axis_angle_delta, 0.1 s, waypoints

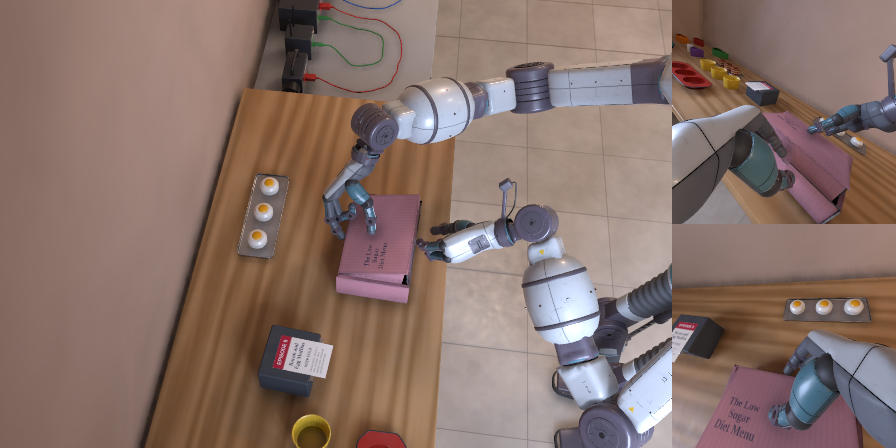R 781 -19 88, -37 59 -72, 87 -5 -49, 38, tips 22 18 153, 22 98 154, 8 54 92. L 607 -13 97, 60 -47 -65, -62 -79 0, 12, tips 21 -36 153, 23 -82 155, 9 -54 93. Base. Camera 696 956 1582, 7 -55 -83, -99 -12 -1

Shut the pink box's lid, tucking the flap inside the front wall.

right position: -0.3 0.0 -0.6; rotation: -0.05 -1.00 0.00 5.4; gripper: 3.8; thumb: -0.4 0.0 0.0; index: -0.1 0.0 0.0; middle: 0.0 0.0 0.0
left position: -1.9 0.6 0.3; rotation: -0.02 -0.99 -0.13 0.6; gripper: 1.2; thumb: 0.1 0.0 0.0; index: 0.0 0.2 0.0; middle: 0.0 0.0 0.0
base: 0.0 0.0 -0.1
